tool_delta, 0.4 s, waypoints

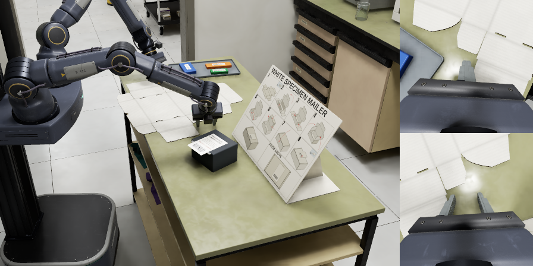R 20 903 1510, -3 84 54, 99 -3 10, 52. L -181 904 1895, 38 84 -38, -74 3 -67, 0. Base. Camera 1740, 0 53 85, 100 0 0

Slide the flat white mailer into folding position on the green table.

R493481496499500501501 L497512499499500501501 B500500500
